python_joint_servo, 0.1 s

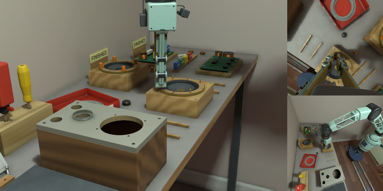R joints -2 59 60 1 61 -27, 1040 45 946, 0 1 -100, 49 -87 -1, 12. Torso joints 143. Camera 614 1003 1316, 42 -83 -38, -90 -45 -2
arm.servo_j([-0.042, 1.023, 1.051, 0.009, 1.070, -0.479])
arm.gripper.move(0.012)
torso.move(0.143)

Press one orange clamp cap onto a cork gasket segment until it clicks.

arm.servo_j([-0.042, 1.038, 1.054, 0.008, 1.051, -0.479])
arm.gripper.move(0.008)
